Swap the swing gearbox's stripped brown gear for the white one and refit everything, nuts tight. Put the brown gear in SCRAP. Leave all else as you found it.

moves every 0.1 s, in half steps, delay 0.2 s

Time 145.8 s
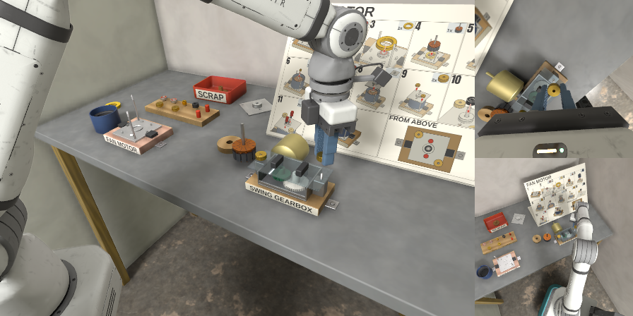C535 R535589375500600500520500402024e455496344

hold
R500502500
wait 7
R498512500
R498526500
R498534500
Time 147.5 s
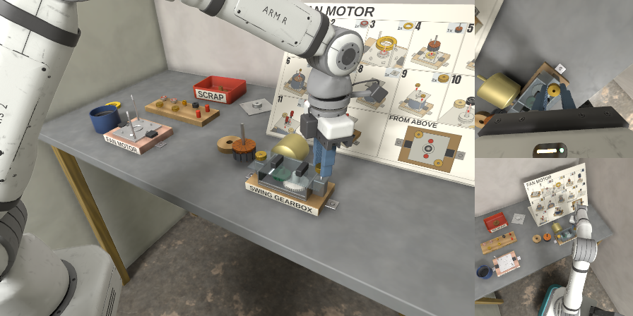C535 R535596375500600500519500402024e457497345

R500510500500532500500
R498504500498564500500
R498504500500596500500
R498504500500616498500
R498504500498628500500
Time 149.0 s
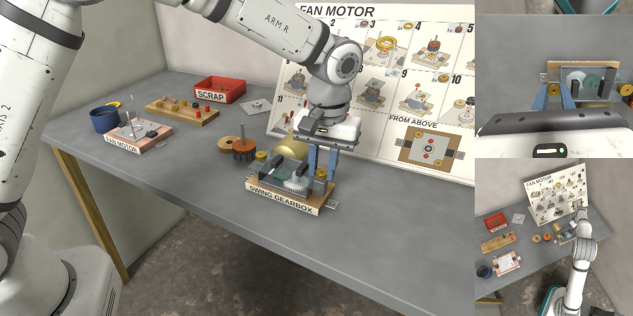C535 R535599375500600501419499559024e458498345

R498504502498628498500
R498504502498628498500
R498504502498628498500
R500504502498630498500
R500504502498630498500
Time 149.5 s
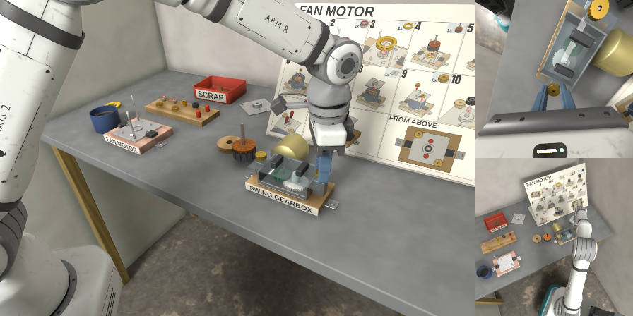C535 R535599375500600501518499598024e458498345

R500504502498630500500
R500504502498628500500
R500504500498628500500
R500504500498628500500
R500504500498630500500
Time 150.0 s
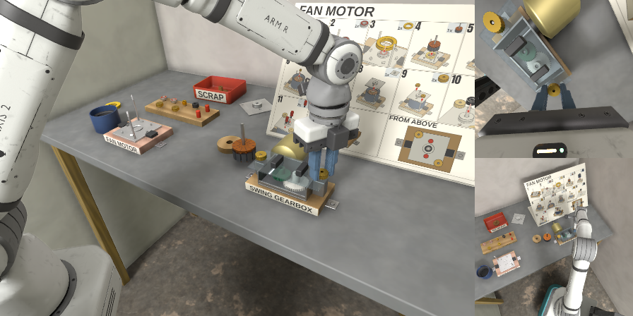C535 R535599375500600501596500527024e458498345

R500504500498626500500
R500504500498612500500
R500504500498590500500
R498504500498554500500
R498504500498522500500
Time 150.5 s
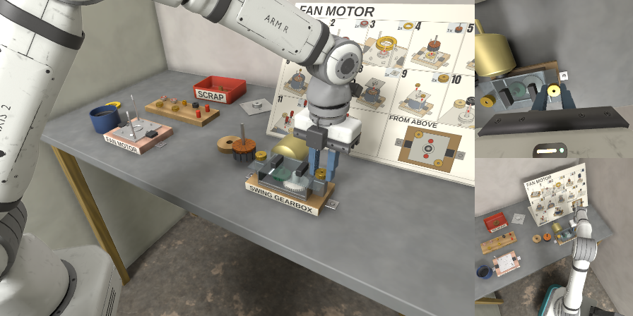C535 R535599375500600501569501428024e458498345

hold
hold
hold
R498504500498500500510
hold
hold
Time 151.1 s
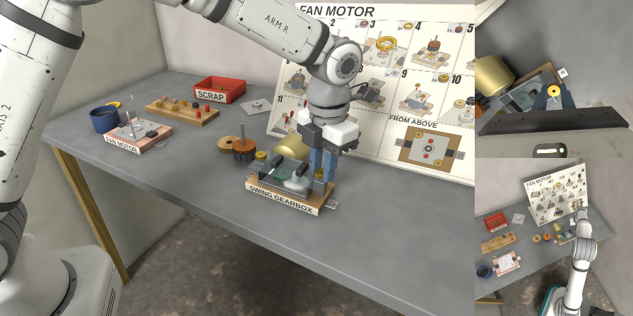C535 R535599375500600501550501414024e458498345

hold
R502500500500488500500
R502500500500458500500
R500500500500426500500
R500498500500398500500
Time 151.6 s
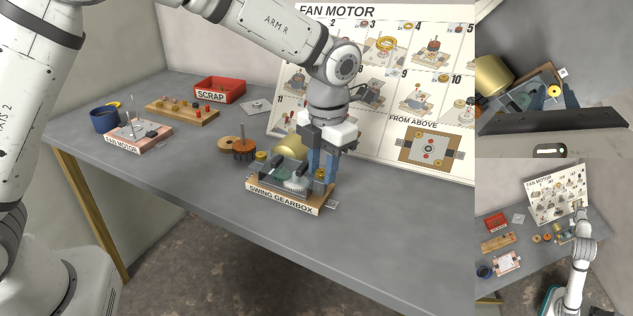C535 R535600375500600500553500415034e458498346

R500498500500380502500
R500500500500374502500
R500500500500372502500
R500500500500372500500
R500500500500372500500
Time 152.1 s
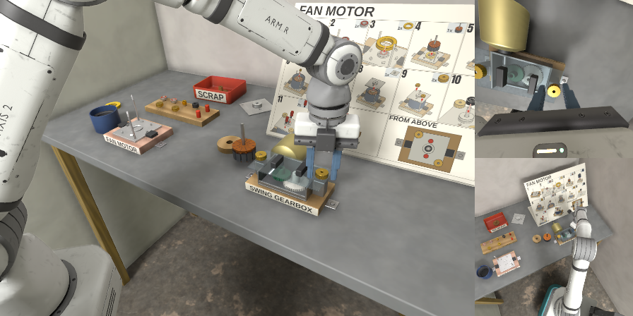C535 R535600375500600500599500486034e458498345

R500500500500374502500
R500498500500374502500
R500500500500372502500
R498500500500372500500
R500500500500372500500
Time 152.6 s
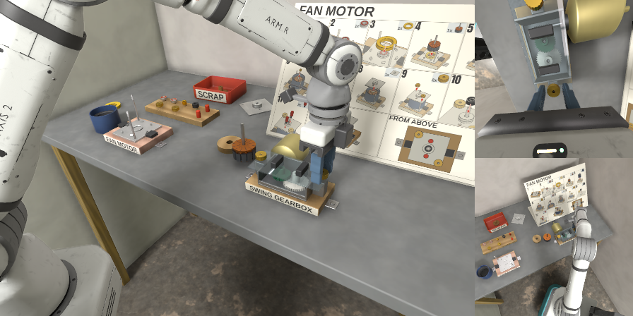C535 R535600375500600500556500583034e458498345

R500498500500372500500
R500500500500372502500
R500500500500374502500
R500500500500374500500
R500500500500372500500
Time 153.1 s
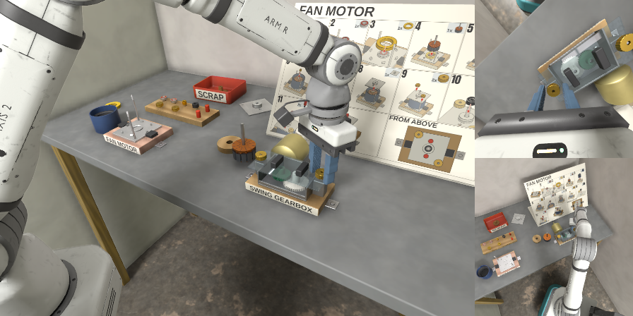C535 R535599375500600500449500586034e458498345

R500498500500372500500
R500500500500372500500
R500500500500374500500
R498500500498374500500
R500498500498372502500
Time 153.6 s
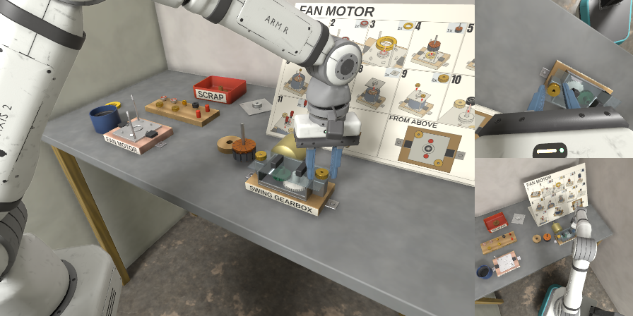C535 R535599375500600501400500492034e458498345

R500500500500372502500
R500500498500372502500
R500500498500380500500
R500498500500396500500
R500500502500422500479
